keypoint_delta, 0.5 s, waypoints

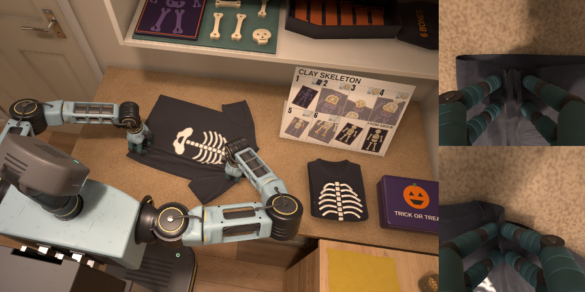R 57 1149 490, 0 100 0, -34 0 -94, 0, tips 18 -21 129, 19 -5 127, -19 -3 128, -19 -18 130. L -310 1144 620, 0 100 -1, 34 1 94, 24, tips 19 20 131, 19 -20 131, -19 -21 131, -19 19 131. Base. Camera 1164, 0 88 47, 100 0 0

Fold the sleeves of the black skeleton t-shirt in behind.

R500503500500499500500499500t500525488i500470473m500465468r500540474 L499492500505499519493500486t500509500i500491500m500492500r500509500
